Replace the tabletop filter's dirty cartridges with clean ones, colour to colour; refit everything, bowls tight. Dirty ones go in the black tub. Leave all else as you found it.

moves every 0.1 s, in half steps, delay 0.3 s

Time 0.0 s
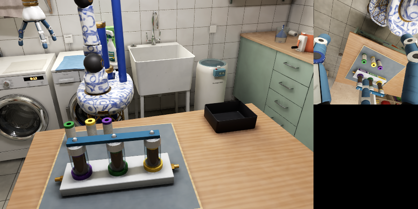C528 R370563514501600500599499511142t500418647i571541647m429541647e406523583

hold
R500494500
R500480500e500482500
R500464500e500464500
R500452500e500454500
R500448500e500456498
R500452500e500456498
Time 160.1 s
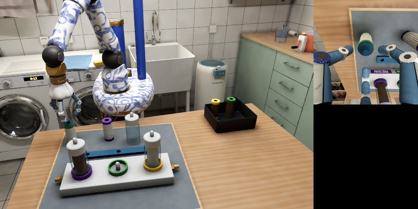C528 R404627462500600500593500462058t500463647i532519647m468518647e427513522

R500526500
hold
hold
hold
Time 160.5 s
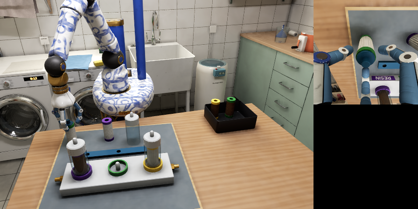C528 R404637462500600500592500461058t500463647i532519647m468518647e424516517

Rt500506500i495497500m505497500
Rt500511500i490494500m510495500
Rt500512500i489494500m511494500
Rt500508500
Rt500504498i495497498m504497498
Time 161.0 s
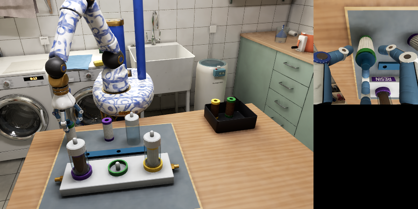C528 R404637462500600500592500461056t500464647i531518647m469518647e424516517

Rt500508496i489493494m510494495
Rt500513494i484490491m516491492
Ri485490492m515492493
R500486500t500512495
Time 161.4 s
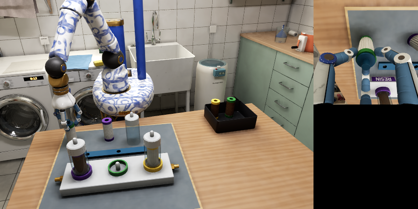C528 R404637462500600500592500461039t500473647i524514648m476514647e424516517

R502464500
R513442489
R534428470
R560428446t500513494i484489492m516491492
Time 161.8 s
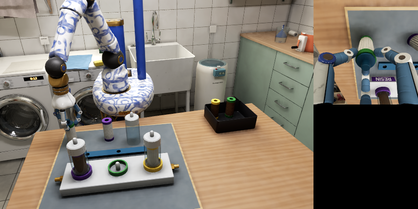C528 R404636462500600500592500461037t500474646i523514646m477513646e424516517

R582442426t500514495i483489492m517491492
R592454416
R597458413
R597460413
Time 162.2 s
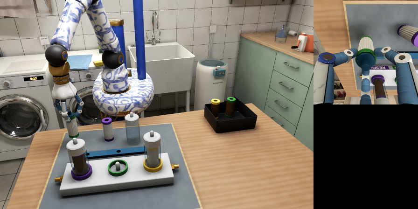C528 R411623456500600499592500461037t500474646i523513646m478513646e429513521

R599468411
R599480411
R601494409
R597504413
